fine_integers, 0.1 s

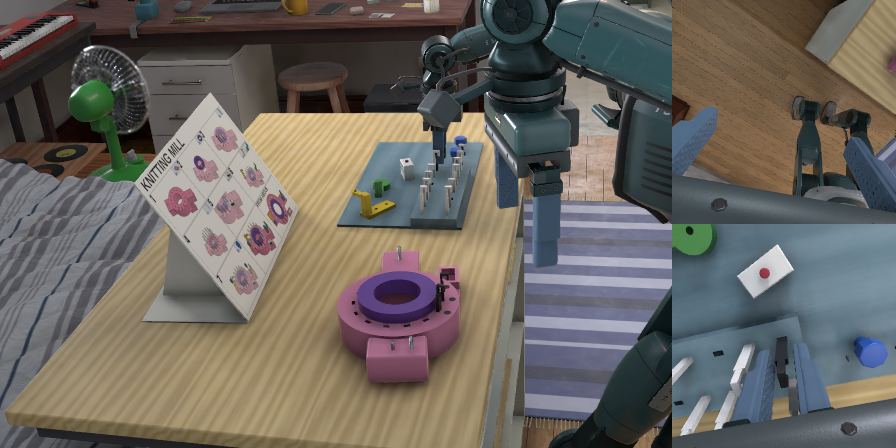R 288 -594 56, 3 -1 -100, -35 -94 0, 18. L 387 331 388, 0 0 -100, 0 -100 0, 110. Base. Camera 608 1077 800, -5 -89 -46, -99 11 -10
28806,-59369,5620,30886,-5533,500,1806,38711,33101,38780,31415,-3,9,11000,0,0,0

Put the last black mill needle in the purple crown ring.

28824,-59346,5631,30889,-5527,498,886,38716,33108,38763,31413,0,4,11000,-9,-4,0
